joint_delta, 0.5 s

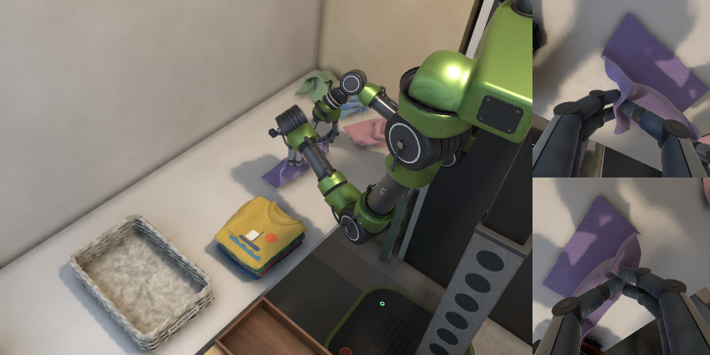R joints -5 2 111 26 -80 146, 511 -127 933, -1 5 -100, -73 -68 -3, 0, tips 0 -7 142, 12 6 144, -12 7 144. L joints -19 10 102 30 -80 141, 518 7 933, -3 -6 -100, 47 -88 4, 0, tips 0 7 142, 12 -9 144, -12 -8 144. Torso joints 687. Base. Camera -140 978 2050, 44 -54 -72, -77 -64 1

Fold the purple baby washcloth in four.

R486474645484415552500t500523486i500483491m500482491 L484474648482418559500t500477486i500519490m500519491 B500500500
